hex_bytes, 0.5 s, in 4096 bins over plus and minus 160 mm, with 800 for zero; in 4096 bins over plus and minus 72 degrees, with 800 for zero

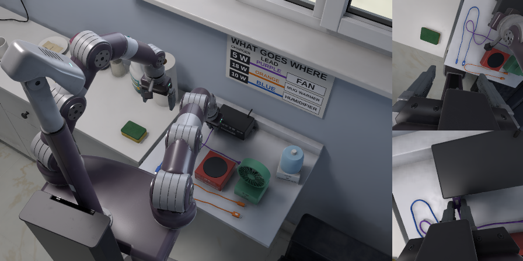R 37 1531 1152, 14 97 21, 84 0 -54, 16. L -164 1256 1060, 0 100 -1, 92 0 -38, 94. Base. Camera 1575, -2 80 59, 100 2 0

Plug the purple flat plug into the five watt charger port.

84B7FD812800800800FFF8027FF801800800800000800800800
